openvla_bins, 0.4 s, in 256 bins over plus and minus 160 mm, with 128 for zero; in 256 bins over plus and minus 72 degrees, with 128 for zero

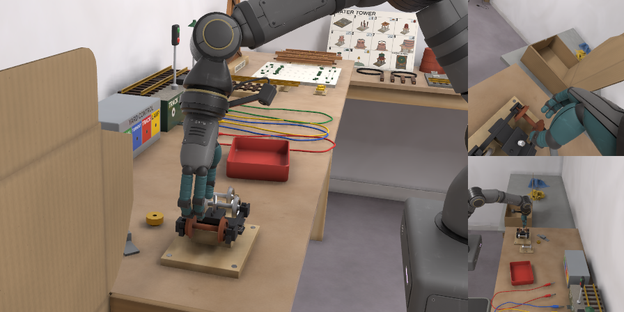R -42 62 756, 0 86 52, -28 50 -82, 34, tips 13 16 104, 17 63 105, 3 62 105. Base. Camera 404, 5 -94 -34

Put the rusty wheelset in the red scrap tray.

130 130 127 128 127 128 109 128 128 128 128 128 128 128 128 128 128 128 128
